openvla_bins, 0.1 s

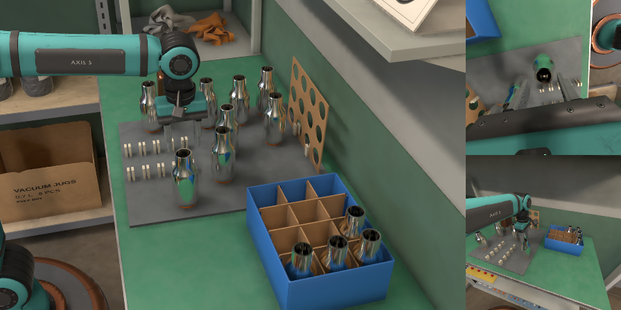R -116 -28 1300, 0 81 59, -97 15 -21, 54. Base. Camera 937, 0 -81 -59

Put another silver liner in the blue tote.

128 132 131 128 128 128 125 128 128 128
